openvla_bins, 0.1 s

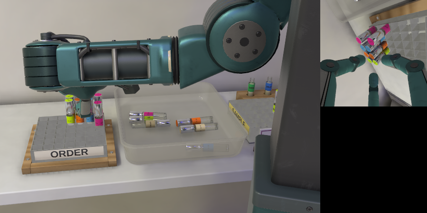R -166 -25 772, -26 32 91, -69 60 -40, 34, tips 0 -26 152, 22 13 152, -22 13 152. Base. Camera 427, 1 -90 -43

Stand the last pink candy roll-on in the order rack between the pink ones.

135 122 130 121 125 117 101 128 124 128 132 130 128 124 131 128 128 128 128
